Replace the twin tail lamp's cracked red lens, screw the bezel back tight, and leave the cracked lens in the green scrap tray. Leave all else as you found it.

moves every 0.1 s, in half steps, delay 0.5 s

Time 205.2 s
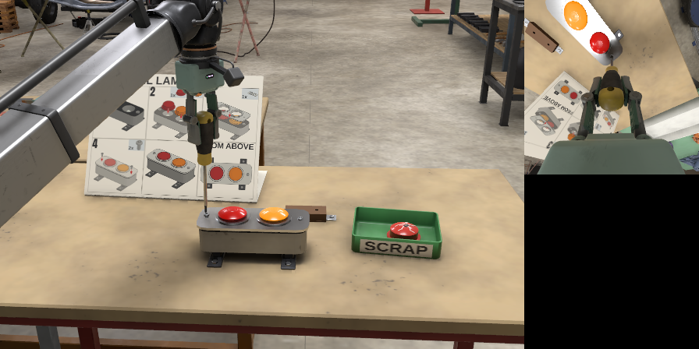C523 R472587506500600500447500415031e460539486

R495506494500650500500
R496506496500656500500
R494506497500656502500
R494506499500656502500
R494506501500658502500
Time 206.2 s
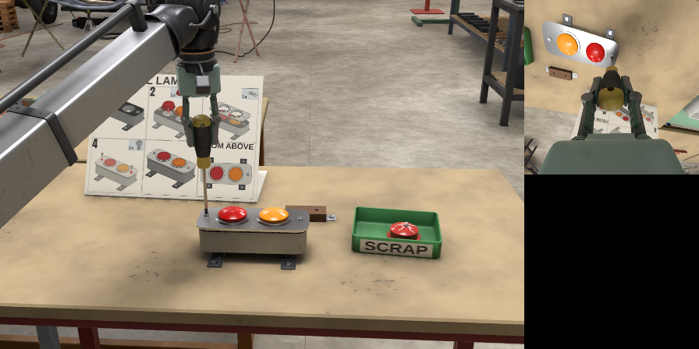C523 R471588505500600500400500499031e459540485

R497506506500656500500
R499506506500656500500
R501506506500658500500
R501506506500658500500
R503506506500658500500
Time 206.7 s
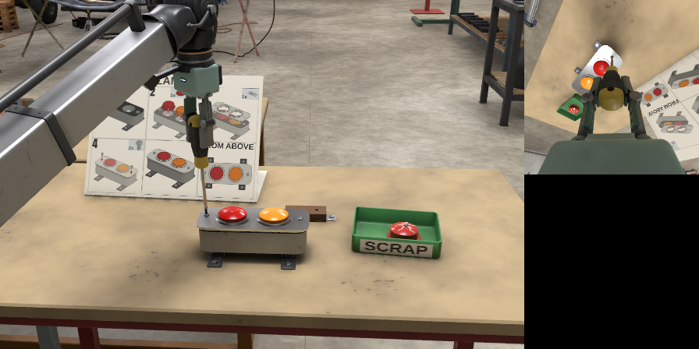C523 R470588506500600500454500589031e458540486

R505506506500658500500
R505506506500658500500
R506506503500658500500
R506506501500650500500
R504506502500608500500
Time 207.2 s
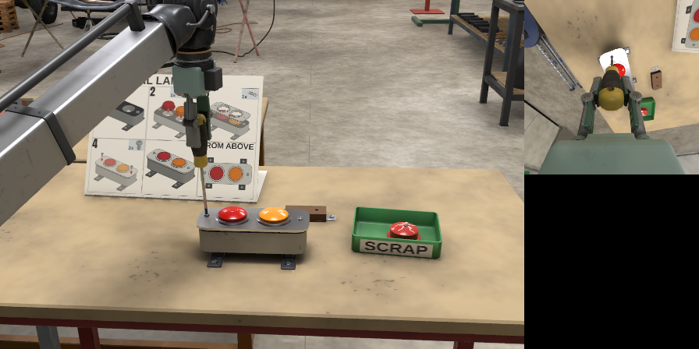C523 R470589507500600500557500582031e458540487

R502506500500562500500
hold
hold
hold
hold
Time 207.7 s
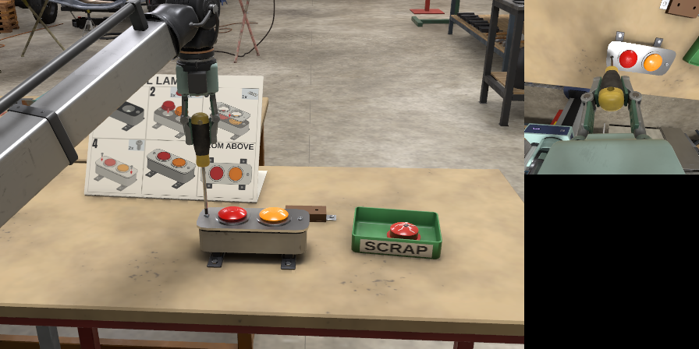C523 R471589508500600500599500489031e459540488

R500498500
R500490500500492500500
R498488500500452500500
R496490500500406500500
R494496499500368500500
R494500499500352500500
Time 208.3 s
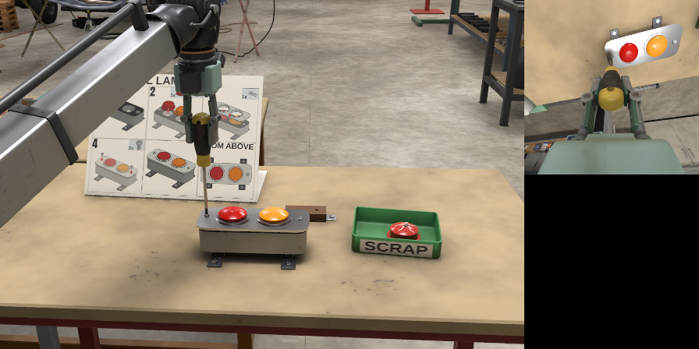C523 R471589508500600500596500472031e459540488

R494498497500346500500
R496498496500344500500
R497500494500344500500
R497500494500344500500
R499500492500344500500
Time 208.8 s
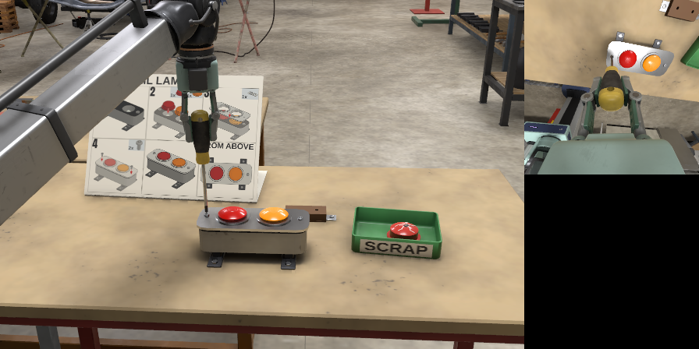C523 R470587508500600500595500533031e458539487

R501500494500344500500
R503500494500344500500
R504500496500346500500
R504498496500346498500
R506498495500344498500
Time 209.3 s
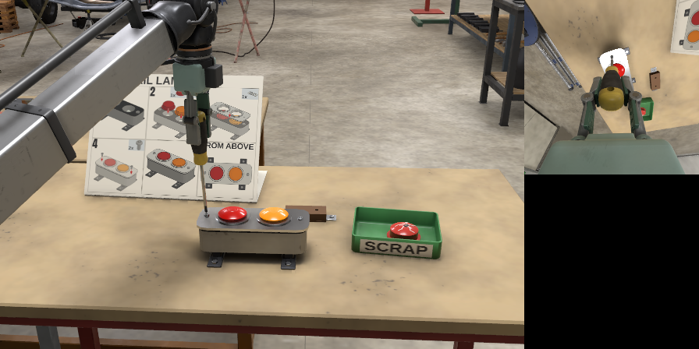C523 R470587507500600500515500599031e458539486

R506498497500344498500
R506500499500344500500
R506500501500344500500
R506500501500344500500
R506500503500344500500
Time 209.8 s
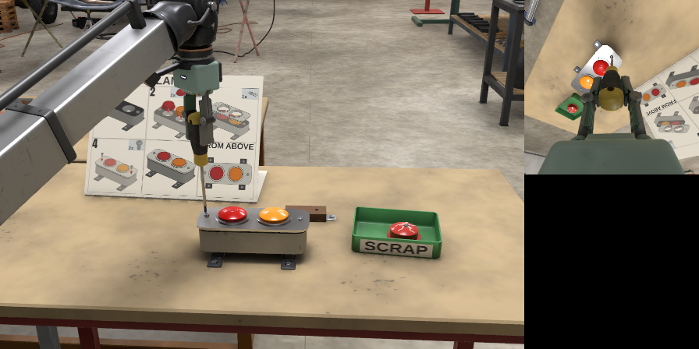C523 R470587506500600500419500559031e458539485

R504500504500344500500
R505500506500344500500
R503500506500352500500
R502508504500394500500
R500514502500448500500
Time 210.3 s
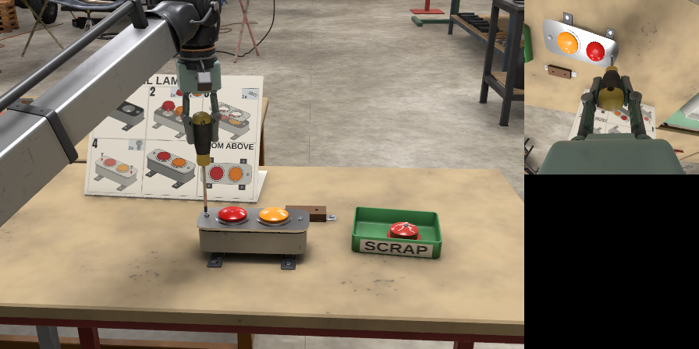C523 R472587506500600500410500455031e459539486

R500514498500526500500
R498508496500588500500
R497506494500632500500
R495506494500650500500
R496506496500656500500
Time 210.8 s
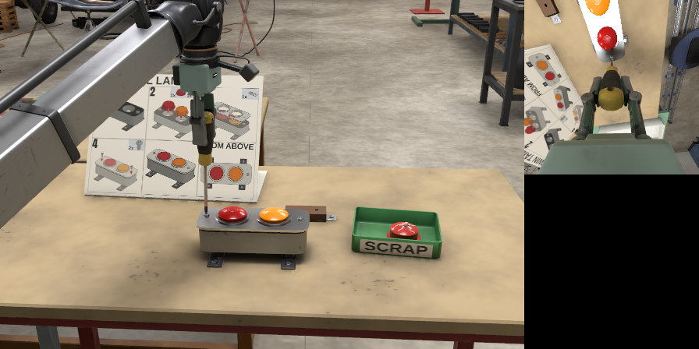C523 R472588507500600500477500403031e460540487

R494506497500658502500
R494506499500658502500
R494506501500658502500
R494506501500658502500
R494506503500658502500
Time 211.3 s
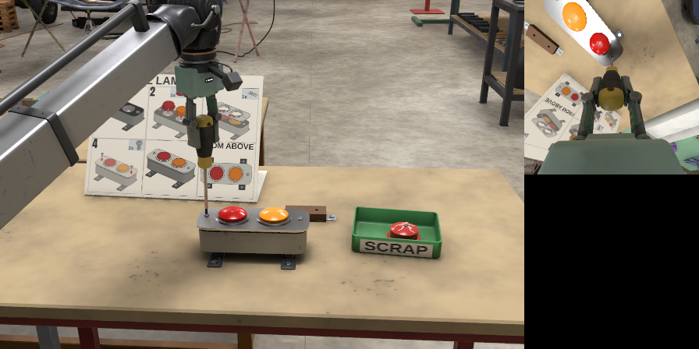C523 R472589506501600501415501448031e459540485

R494506505500658502500
R494506505500658502500
R495506507500658502500
R497506506500658500500
R499506508500656500500
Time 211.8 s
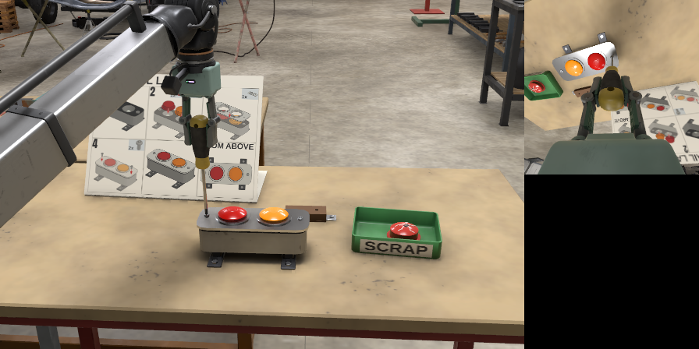C523 R471589506500600500414500552031e458540485

R501506508500656500500
R503506508500658500500
R503506506500658500500
R505506506500658500500
R504506504500658500500
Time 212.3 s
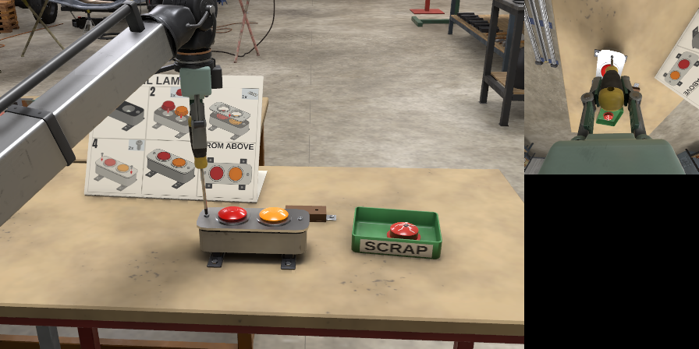C523 R470589507500600500506500600031e457540486

R504506504500658500500
R504506502500650500500
R504506502500610500500
hold
R500506500500526500500
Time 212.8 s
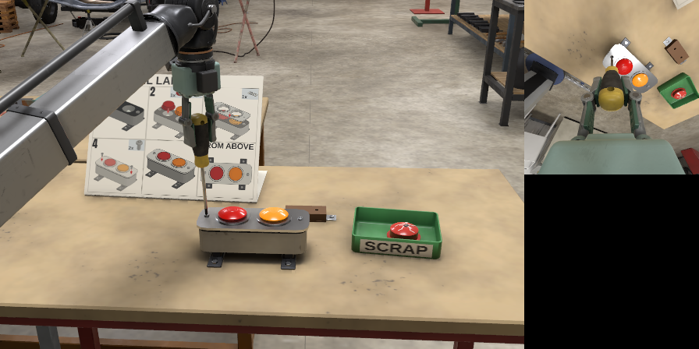C523 R470589508500600500591500541031e458540488

R500506500
hold
hold
R500498500
R500490500500492500500
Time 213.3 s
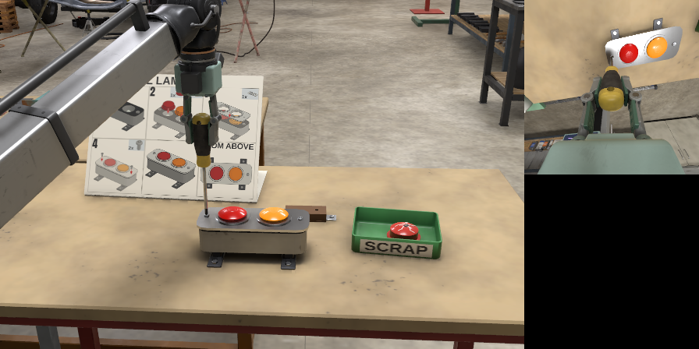C523 R471589508500600500596500473031e459540488

R498488500500452500500
R496490500500404500500
R494496499500368500500
R494500499500352500500
R494498497500346500500
R495498494500344500500
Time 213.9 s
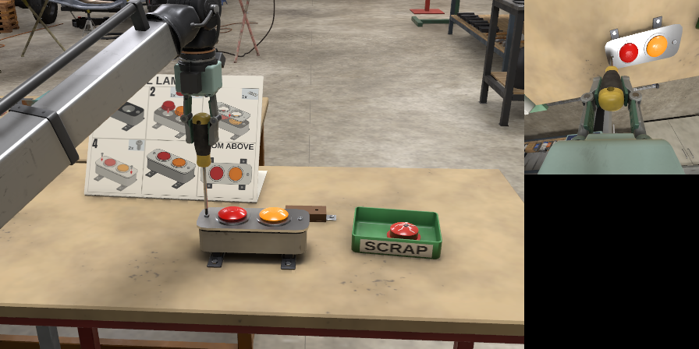C523 R471588508500600500598500478031e459539488

R497500494500344500500
R497500494500344500500
R499500494500346500500
R501500494500344500500
R503500494500344500500
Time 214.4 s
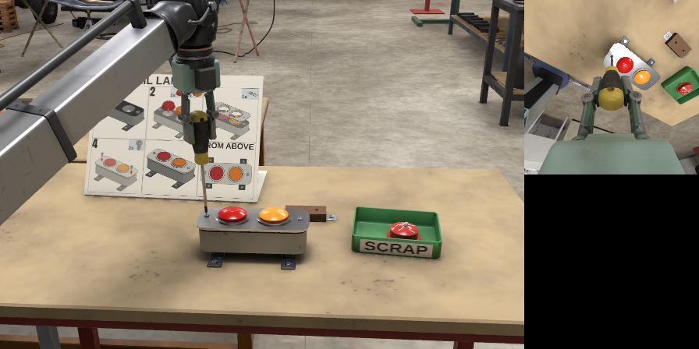C523 R470587507500600500572500570031e458539487

R503500494500344500500
R504498496500344500500
R506498497500344500500
R506498499500344498500
R506500499500346498500
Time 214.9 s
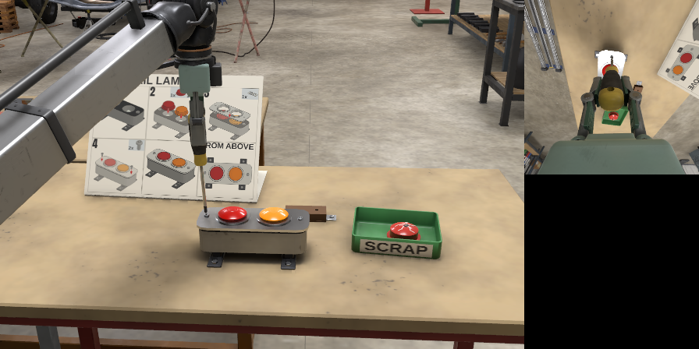C523 R470587506500600500472500596031e458539486

R506500499500346500500
R506500501500344500500
R506500503500344500500
R505500506500344500500
R503500506500344500500
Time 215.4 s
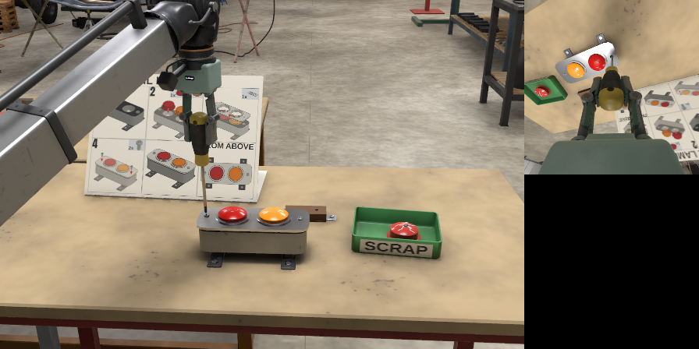C523 R471587506500600500402500519031e459539486

R503502506500352500500
R500508504500392500500
R500514502500448500500
R500514498500526500500
R500508496500590500500
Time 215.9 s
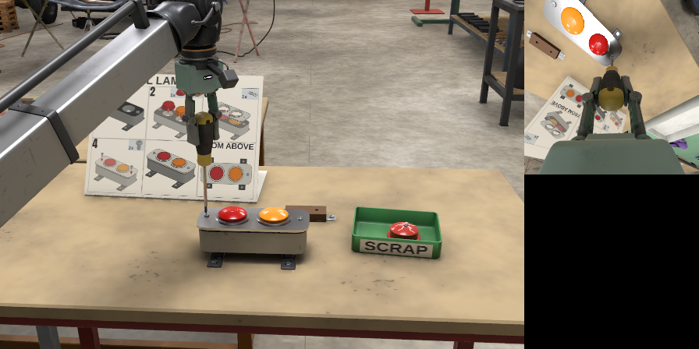C523 R472587506500600500438500422031e460539486

R497506494500632500500
R497506494500650500500
R495506494500656500500
R496506496500656500500
R494506499500658502500
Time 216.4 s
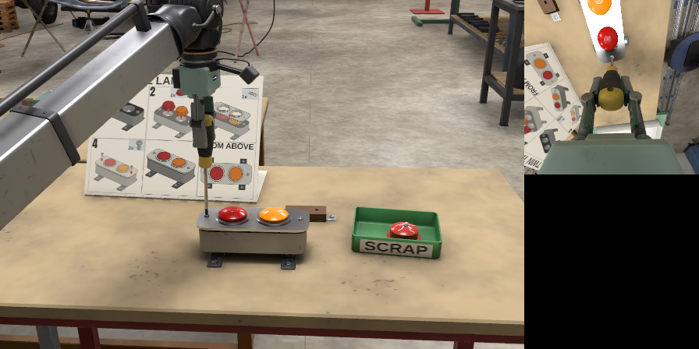C523 R472589507500600500461500408031e460540486

R494506501500658502500
R494506501500658502500
R494506503500658502500
R494506503500658502500
R494506505500658502500
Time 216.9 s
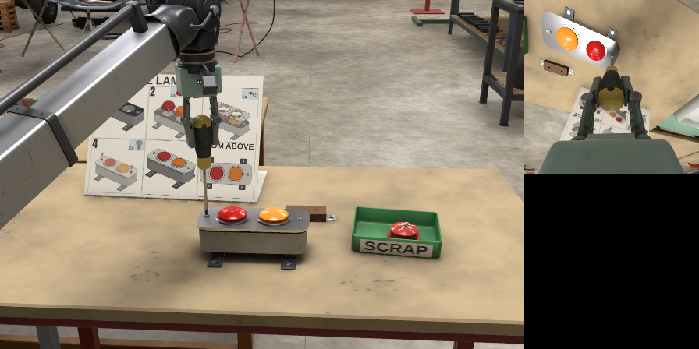C523 R471589506500600500401501489031e459540485

R497506506500658500500
R497506506500658500500
R499506506500658500500
R501506506500658500500
R501506506500658500500
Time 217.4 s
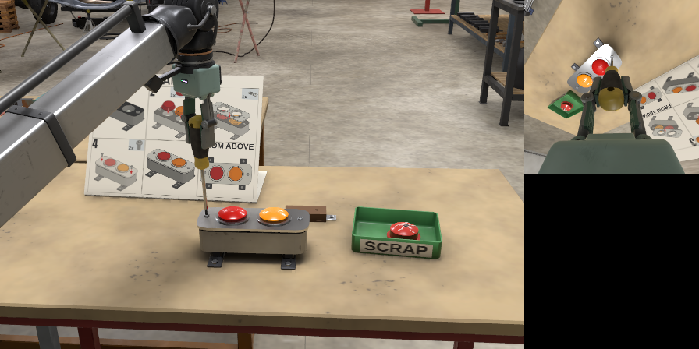C523 R470589506500600500444500583031e458540486

R503506506500658500500
R503506506500658500500
R504506504500658500500
R506506503500658500500
R506506501500650500500
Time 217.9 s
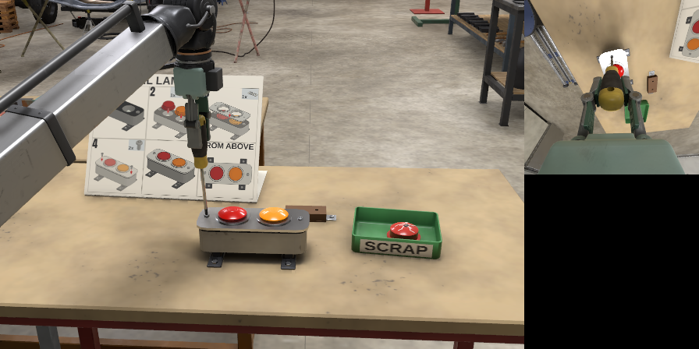C523 R470589507500600500548500588031e458540487

R504506502500608500500
R502506500500562500500
hold
hold
hold
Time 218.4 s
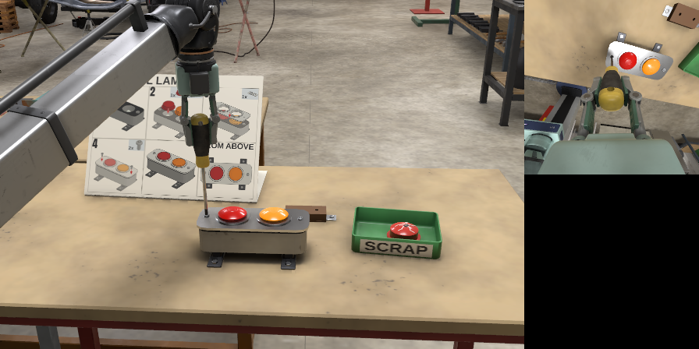C523 R471589508500600500600500499031e459540488

hold
R500498500
R500490500500494500500
R498488500500452500500
R496490500500406500500
